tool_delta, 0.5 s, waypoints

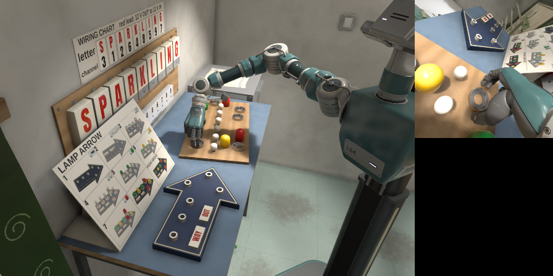R -17 719 1070, -1 100 -1, -23 -1 -97, 63, tips 15 7 124, 24 85 125, 6 86 126, -10 40 66, -21 40 59. Base. Camera 758, 2 55 83, 100 -3 0

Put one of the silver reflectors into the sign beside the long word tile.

R500500512500500500470t501521498i499487499m500487499r500500497l500500498 B500500500
